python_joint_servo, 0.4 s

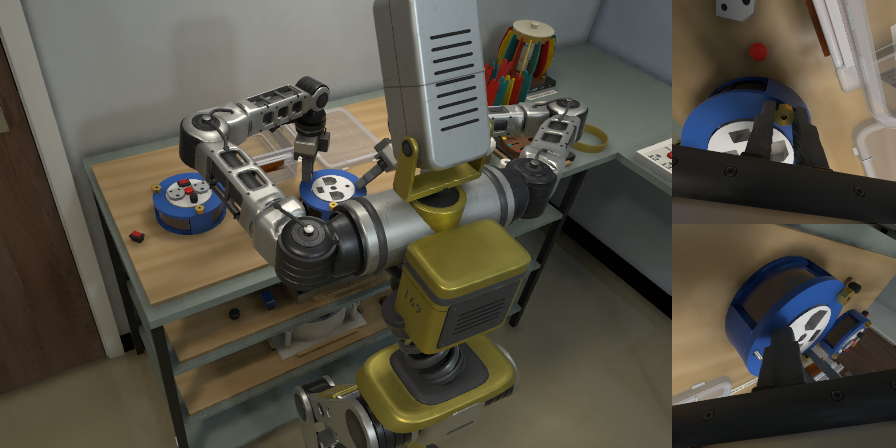R joints 90 61 -97 129 -86 39 -148, 372 -71 904, 17 69 -70, -57 65 50, 0. L joints 99 17 -97 88 98 -86 124, 454 27 902, 0 0 -100, 81 -59 0, 19. Torso joints 331. Base. Camera -512 498 1705, 65 -38 -66, -44 -89 7
right.servo_j([1.568, 1.066, -1.701, 2.249, -1.496, 0.688, -2.582])
right.gripper.move(0.000)
left.servo_j([1.721, 0.300, -1.686, 1.536, 1.718, -1.506, 2.166])
left.gripper.move(0.019)
torso.move(0.331)
base.move(0.000, 0.000, 0.000)

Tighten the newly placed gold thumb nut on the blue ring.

right.servo_j([1.566, 1.062, -1.705, 2.246, -1.501, 0.690, -2.578])
left.servo_j([1.713, 0.301, -1.674, 1.536, 1.710, -1.515, 2.010])
left.gripper.move(0.000)
